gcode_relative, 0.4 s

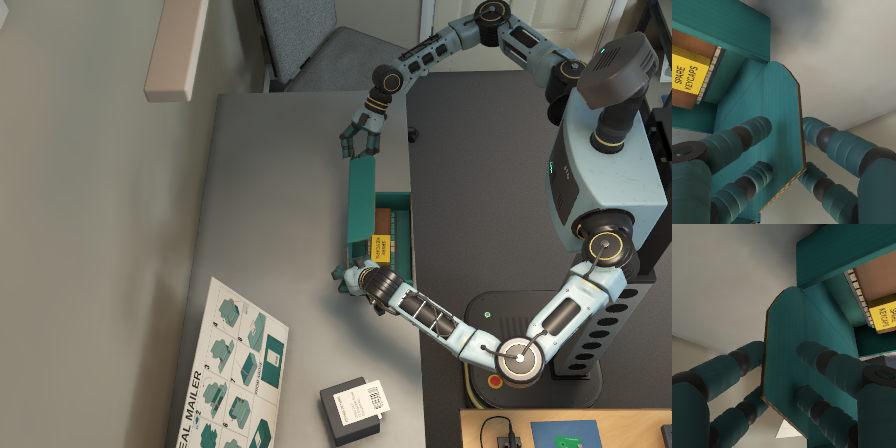R 585 -235 995, 41 55 -73, -82 58 -2, 18, tips 18 -18 131, 19 16 131, -19 15 131, -19 -15 131. L 596 124 997, 36 -58 -73, 86 51 3, 17, tips 18 17 131, 19 -16 131, -19 -16 131, -19 17 130. Base. Camera 549 916 2409, 5 -55 -83, -100 -2 -5

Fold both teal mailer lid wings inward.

T1 G91 G1 X-12.1 Y4.3 Z-0.9 A0.0 B0.2 C-12.1 S14.0
T1 M100 (thumb) 0.0 -2.4 0.1
T1 M100 (index) 0.0 -4.4 0.0
T1 M100 (middle) 0.0 1.9 0.1
T1 M100 (ring) 0.0 4.4 0.0
T2 G91 G1 X-13.2 Y-3.9 Z-0.7 A-0.1 B0.0 C12.6 S13.4
T2 M100 (thumb) 0.0 2.2 0.1
T2 M100 (index) 0.0 3.3 0.0
T2 M100 (middle) 0.0 -2.1 0.0
T2 M100 (ring) 0.0 -3.5 0.5
